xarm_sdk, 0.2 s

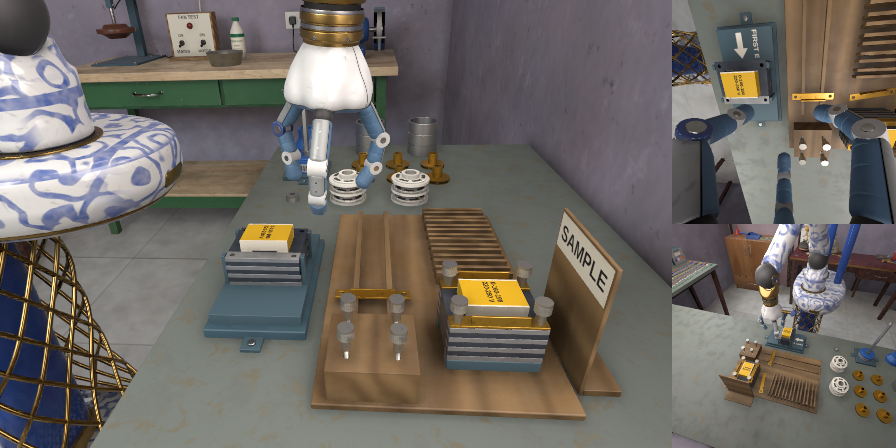R 485 -124 167, -9 7 -99, 84 -54 -11, 76, tips 0 -46 147, 40 23 147, -40 23 147. Base. Camera 541 -579 355, -9 88 -47, 100 8 -3
arm.set_servo_cartesian([484.9, -123.5, 166.7, -173.8, -0.5, 57.3])
arm.set_gripper_position(456)
arm.move_thumb(0.0, -46.2, 146.5)
arm.move_index(39.8, 23.2, 146.7)
arm.move_middle(-39.8, 23.2, 146.7)
base.move(0.0, 0.0, 0.0)

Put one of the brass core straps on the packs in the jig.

arm.set_servo_cartesian([505.8, -117.0, 134.6, -170.3, -0.6, 35.3])
arm.set_gripper_position(461)
arm.move_thumb(0.0, -47.0, 146.6)
arm.move_index(40.0, 23.4, 146.8)
arm.move_middle(-40.0, 23.4, 146.8)
base.move(-0.1, -0.1, 0.0)
